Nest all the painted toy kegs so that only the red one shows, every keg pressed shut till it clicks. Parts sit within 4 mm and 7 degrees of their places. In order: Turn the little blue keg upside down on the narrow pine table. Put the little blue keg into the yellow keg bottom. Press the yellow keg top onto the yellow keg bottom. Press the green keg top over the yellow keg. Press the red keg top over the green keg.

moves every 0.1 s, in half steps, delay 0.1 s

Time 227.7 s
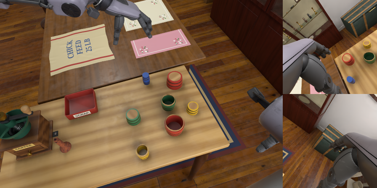C554 R575611290500600500596500526096t515488623i526605624m505606625r484606622l460602603e487549234 L484596378500600500404500474096t515512623i526395624m505394625r484394622l460398603e380534363

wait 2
Lr501511501l500502501
Lr504542494l505524507
Lr505563467l511553495
Lr503549447l512560467
Lr501521458l507537454
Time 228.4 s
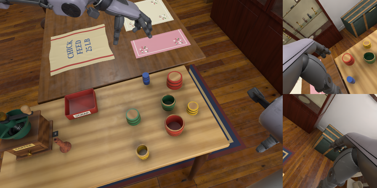C554 R575611290500600500596500526096t515488623i526605624m505606625r484606622l460602603e487549234 L484596378500600500404500474096t515512623i526395624m505394625r489451602l469441605e380534363

Lr500503480l501509467
Lr500501493l499498485
Lr500500495l500499494
B504498502
B516493507
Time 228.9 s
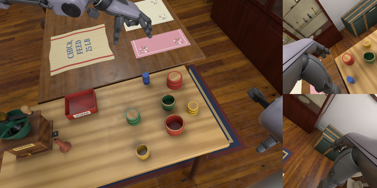C554 R575611290500600500596500526096t515488623i526605624m505606625r484606622l460602603e487549234 L484596378500600500404500474096t515512623i526395624m505394625r489461567l473462561e380534363

Ll500500499 B531487512
B543482517
B549479520
B549479520
B542482517
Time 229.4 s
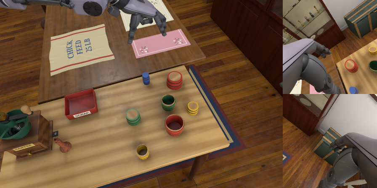C554 R594611296500600500595500532096t515488623i526605624m505606625r484606622l460602603e506549235 L498596379500600500405500468096t515512623i526395624m505394625r489460566l473462559e393533358

B531486513
B517493507
hold
hold
hold
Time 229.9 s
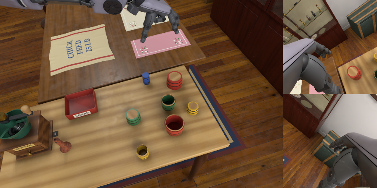C554 R605611300500600500594500535096t515488623i526605624m505606625r484606622l460602603e522549236 L506596380500600500406500465096t515512623i526395624m505394625r489460566l473462559e404534355

hold
hold
hold
L494516502500508500500t500498501i500502501m500502500
L486536505500516500500t500495501i499505501m500506500
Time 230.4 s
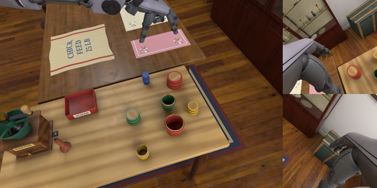C554 R604611300500600500594500535096t515488623i526605624m505606625r484606622l460602603e522549236 L506596380500600500406500466096t515512623i526395624m505394625r489460566l473462559e404534355

L477556506500524500500t500492501i499508501m500509500
L471572510500530500500t500490501i499509500m500510500
L467586512500532500500t500490500i499510500m500510500
L465594513500532500500t500489500i499510500m500510500
L463598511500530500500t500489500i499510500m500511500
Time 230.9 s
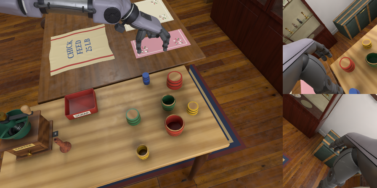C554 R604611300500600500594500535096t515488623i526605624m505606625r484606622l460602603e522549236 L498615382500600500400500490075t515499624i525409626m505408625r489460566l473462559e404536353

L465598513500532500500t500489500i499510500m500511500
L471586510500532500500t500489500i499510500m500511500
L477574508500532500500t500493500i500503500m500503500r500500499
L486556505500526500500t500502500m500501500r500499500
L492540501500520500500t500501500i500502500m500502500r500500501
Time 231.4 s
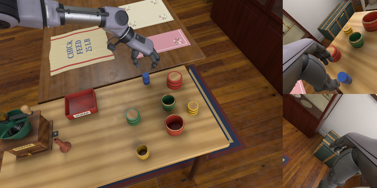C554 R604611300500600500594500535096t515488623i526605624m505606625r484606622l460602603e522549236 L491638385500600500402500519048t515484625i523421626m505421625r489460566l473462559e414544350

L496522502t500499500i500502500m500501500r500500501
Lt501485498i499507499m500506499r500500498l500500499
Lt500499500i500502500m500501500r500500499l500501500
Lt500498500i500502500m500502500l500500501
L500502498t499505500i500498500m500499500r500500501l500500501
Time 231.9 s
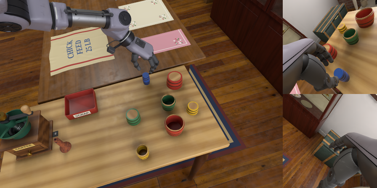C554 R604611300500600500594500535096t515488623i526605624m505606625r484606622l460602603e522549236 L490642385500600500403500525040t516479624i523425625m505425625r489460565l473463559e419547350

L502516498t500502500m500499500
L502532498
L502540498
L500538500t500499500i500501500m500501500
L500528500t500495500i500505500m500505500
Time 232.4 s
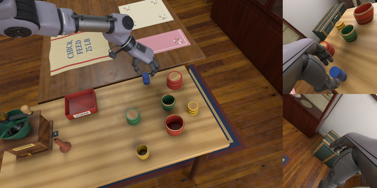C554 R604611300500600500594500535096t515488623i526605624m505606625r484606622l460602603e522549236 L490649385500600499403500525044t515482624i523424625m505424625r489460566l473463560e423550348

L500516500t500491500i499508500m500508500
Lt500489500i499510500m500510500
Lt500490500i499511500m500511500
Lt500499500i500501500m500501500l500500499
Lt501492497i500502498m500501498r500500498l500500498
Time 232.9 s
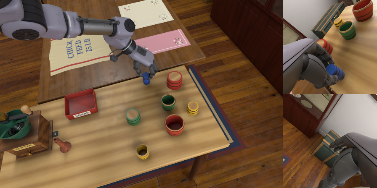C554 R604611300500600500594500535096t515488623i526605624m505606625r484606622l460602603e522549236 L490652385500600500403500525025t515474625i522434626m505435626r489460566l473463560e427551347

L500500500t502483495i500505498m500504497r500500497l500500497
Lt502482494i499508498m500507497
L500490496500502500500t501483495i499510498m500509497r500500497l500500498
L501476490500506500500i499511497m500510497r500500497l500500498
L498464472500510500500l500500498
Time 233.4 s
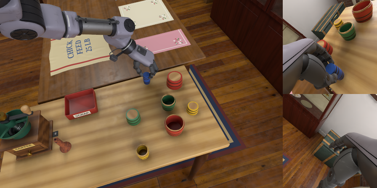C554 R604611300500600500594500535096t515488623i526605624m505606625r484606622l460602603e522549236 L490650384500600500403500526023t515471623i522433625m505434625r489460562l473462556e426551347

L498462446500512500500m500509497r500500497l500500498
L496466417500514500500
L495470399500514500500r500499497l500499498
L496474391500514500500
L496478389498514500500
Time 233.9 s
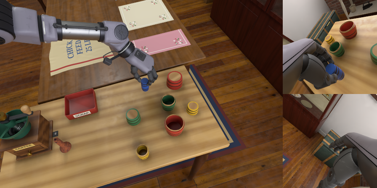C554 R604611300500600500594500535096t515488623i526605624m505606625r484606622l460602603e522549236 L489641365500600501407500537023t515471624i522433625m505434625r488459558l473462553e412549341

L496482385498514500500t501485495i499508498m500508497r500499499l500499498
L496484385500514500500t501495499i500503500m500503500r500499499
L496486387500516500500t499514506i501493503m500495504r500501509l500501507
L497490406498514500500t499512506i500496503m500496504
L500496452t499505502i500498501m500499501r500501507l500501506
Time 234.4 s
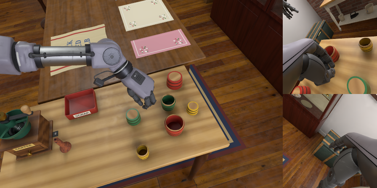C554 R604611300500600500594500535096t515488623i526605624m505606625r484606622l460602603e522549236 L488636335500600501413500550006t516462623i522440624m505441624r489459561l473462556e403552321

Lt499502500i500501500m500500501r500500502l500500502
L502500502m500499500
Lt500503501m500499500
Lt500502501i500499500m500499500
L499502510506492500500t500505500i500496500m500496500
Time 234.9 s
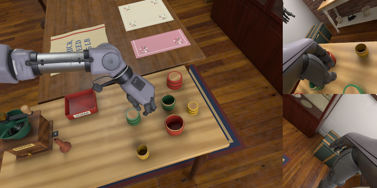C554 R604611300500600500594500535096t515488623i526605624m505606625r484606622l460602603e522549236 L488636331500600500414500551012t515467624i522439625m505439625r489460566l473462559e403553315

L498506522512480501500t500508500i501492500m500492500
L496510526516470501500t500510500i501490500m500490500
L498512528520468501500t500511500i501489500m500489500
L498510528520468501500t500511500i501490500m500490500
L498510530520468501500m500493500
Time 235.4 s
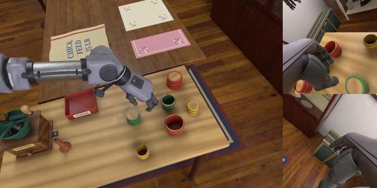C554 R604611300500600500594500535096t515488623i526605624m505606625r484606622l460602603e522549236 L488638338498599512405494531037t515479624i523427625m505427625r489460566l473462559e402553309

L498510530520468501500t500504500
L498512530520468501500
L498512530520468501500
L498510528520468501500
L500510528520468503500
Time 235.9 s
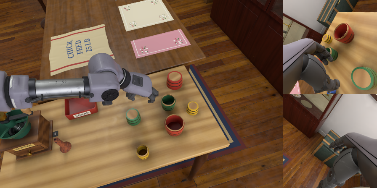C554 R604611300500600500594500535096t515488623i526605624m505606625r484606622l460602603e522549236 L487641346491596527400490501048t515485624i523422625m505422625r489460566l473462559e405555300

L500512530520468503500
L500512530520468501500
L500512530520468501500
L500512530520468501500
L502510530520470501500
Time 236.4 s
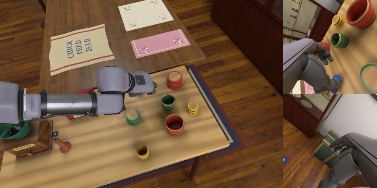C554 R604611300500600500594500535096t515488623i526605624m505606625r484606622l460602603e522549236 L486644355479590538405491469048t515485624i523422625m505422625r489460566l473462559e412558296

L500510530520470501500
L500512530520468501500
L500512532518468501500
L502510532518468501500
L500506524514478501500
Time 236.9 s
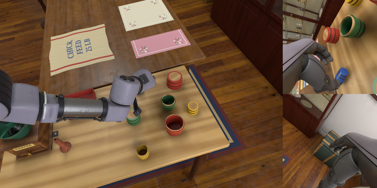C554 R604611300500600500594500535096t515488623i526605624m505606625r484606622l460602603e522549236 L486646363465582545418497442048t515485624i523422625m505422625r489460566l473462559e420561299

L501502510508490501500
hold
hold
L500502500
L494516506
L489530511
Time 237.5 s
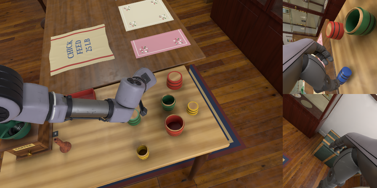C554 R604611300500600500594500535096t515488623i526605624m505606625r484606622l460602603e522549236 L486647366461580547423500436048t515485624i523422625m505422625r489460566l473462559e425563300

L487536515
L487536513
L487536513
L489532513t500497500i500501500m500502500
L491524511t500494500i500505500m500505500
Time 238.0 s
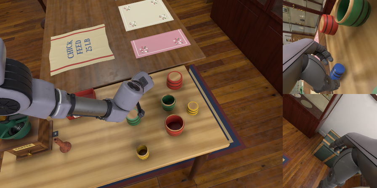C554 R604611300500600500594500535096t515488623i526605624m505606625r484606622l460602603e522549236 L483655369461580547423500436048t515485624i523422625m505422625r489460566l473462559e428564305

L495514508t500491500i499508500m500508500
Lt500489500i499510500m500510500
Lt500489500i499511500m500511500
L500500500t500499500i500501500m500501500
Lt501490497i500504499m500503498r500500499l500500499
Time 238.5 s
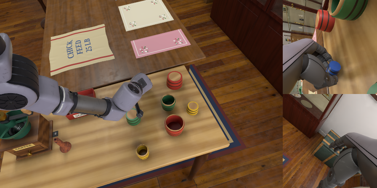C554 R604611300500600500594500535096t515488623i526605624m505606625r484606622l460602603e522549236 L481660371461580547423500436027t515474625i522432626m505432626r489460566l473462559e430564308

L498498500t502480493i499508497m500507496r500500497l500500497
L498488500t503476492i499511497m500510496
L500476500498500498500t503479493i499512496m500510496r500500497l500500498
L504476498489498487500t503478493i499515496m500512496r500500497l500500498
L508480501482494477500l500500498
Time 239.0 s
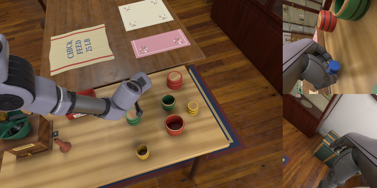C554 R604611300500600500594500535096t515488623i526605624m505606625r484606622l460602603e522549236 L481657371462580546423500436025t515471624i522431625m505433625r489460563l473462557e427563307

L506486500478494474500r500500497l500500498
L508488499476494472500
L506488498476492472500r500499497l500499498
L506488500476492470500
L506490498476494470500
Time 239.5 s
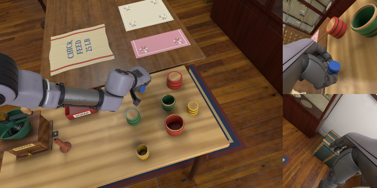C554 R604611300500600500594500535096t515488623i526605624m505606625r484606622l460602603e522549236 L484654370481595526427504431024t515472624i522432625m505433625r488459558l473462554e419561309

L506490498476494472500r500499499l500499498
L506492498476494472500
L508492501476492470500
L506494498476492470500
L506496498478494472500
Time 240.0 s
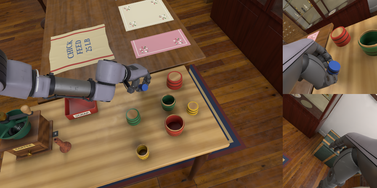C554 R604611300500600500594500535096t515488623i526605624m505606625r484606622l460602603e522549236 L487651368507600503434507426024t515472624i522432625m505433625r488458556l472461551e412558313

L504498496476494472500
L504500498474494472500
L506500500476492470500
L508500501478492470500
L508502499478492470500
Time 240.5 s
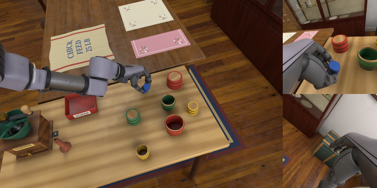C554 R604611300500600500594500535096t515488623i526605624m505606625r484606622l460602603e522549236 L489651367530594484439506421024t515472624i522432625m505433625r488458556l472461551e411557318

L506502498476494472500
L506504498476494472500
L506506496476494472500
L506506496476494472500
L506506496476494474500
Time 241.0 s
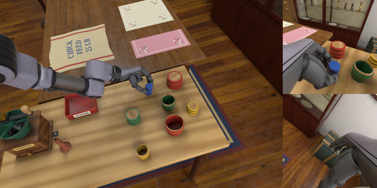C554 R604611300500600500594500535096t515488623i526605624m505606625r484606622l460602603e522549236 L492651366557575466446503416024t515472624i522432625m505433625r488458556l472461551e417558320

L504504498485496483500
hold
L500500500
hold
L500500500502500502500
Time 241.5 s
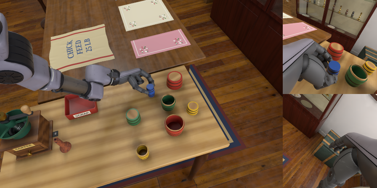C554 R604611300500600500594500535096t515488623i526605624m505606625r484606622l460602603e522549236 L493651365567563460449500414024t515472624i522432625m505433625r488458556l472461551e423560322

L502506496506500506500
L502512494509500509500
L502514494508500507500
L500514498504500502500t502483495i499511497m500508497r500499499l500499500
L500510500t501494498i500504499m500503499r500499500
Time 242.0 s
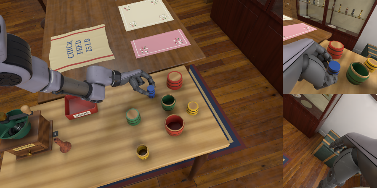C554 R604611300500600500594500535096t515488623i526605624m505606625r484606622l460602603e522549236 L494653364564568463449502414024t515472624i522432625m505433625r488458556l472461551e423561320

L502506500t500501500i500499500m500499500r500501500l500501500
Lr500501501l500501500
Li500499500m500499500
Lt501500500i500499500m500499500
Lt500502500i500497500m500497500
